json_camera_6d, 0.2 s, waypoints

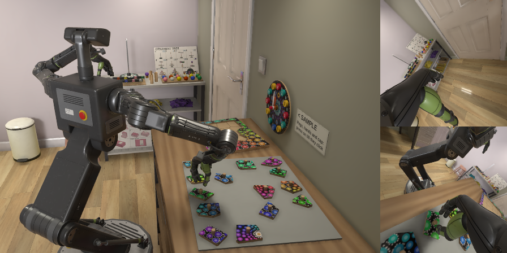R 41 200 1235, -1 92 40, -65 -31 70, 25, tips 15 27 124, 24 67 126, 6 67 126, -10 40 66, -21 39 59. L -495 -291 1949, 0 92 40, -49 35 -80, 96, tips 15 12 123, 21 -106 124, 4 -106 125, -13 -107 122, -28 -104 102. Base. Camera 748, 0 -92 -40
{"right": {"position": [0.041, 0.200, 1.235], "rotation": [-0.763, 0.252, -0.595, -0.646, -0.308, 0.699], "gripper": 0.025, "thumb": [0.015, 0.027, 0.124], "index": [0.024, 0.067, 0.126], "middle": [0.006, 0.067, 0.126], "ring": [-0.010, 0.040, 0.066], "little": [-0.021, 0.039, 0.059]}, "left": {"position": [-0.495, -0.291, 1.949], "rotation": [0.869, 0.198, -0.453, -0.494, 0.347, -0.797], "gripper": 0.096, "thumb": [0.015, 0.012, 0.123], "index": [0.021, -0.106, 0.124], "middle": [0.004, -0.106, 0.125], "ring": [-0.013, -0.107, 0.122], "little": [-0.028, -0.104, 0.102]}, "base": [0.000, 0.000, 0.000]}

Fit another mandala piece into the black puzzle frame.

{"right": {"position": [0.040, 0.211, 1.239], "rotation": [-0.763, 0.252, -0.595, -0.646, -0.308, 0.699], "gripper": 0.025, "thumb": [0.015, 0.027, 0.124], "index": [0.024, 0.067, 0.126], "middle": [0.006, 0.067, 0.126], "ring": [-0.010, 0.040, 0.066], "little": [-0.021, 0.039, 0.059]}, "left": {"position": [-0.495, -0.291, 1.949], "rotation": [0.869, 0.198, -0.453, -0.494, 0.344, -0.798], "gripper": 0.096, "thumb": [0.015, 0.012, 0.123], "index": [0.021, -0.106, 0.124], "middle": [0.004, -0.106, 0.125], "ring": [-0.013, -0.107, 0.122], "little": [-0.028, -0.104, 0.102]}, "base": [0.000, 0.000, 0.000]}
